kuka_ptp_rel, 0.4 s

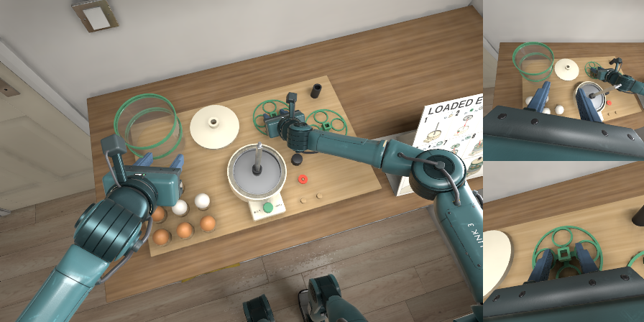R joints 83 12 -112 58 -136 42 78, 712 -83 894, 74 1 -67, 2 -100 0, 46. L joints 140 61 -124 114 -89 51 35, 524 232 1186, 67 -26 -70, -35 -94 1, 50. Torso joints 423. Base. Camera 293 134 1682, 35 -8 -93, -28 -96 -2

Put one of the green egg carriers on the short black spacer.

R: GRIP(0.6)
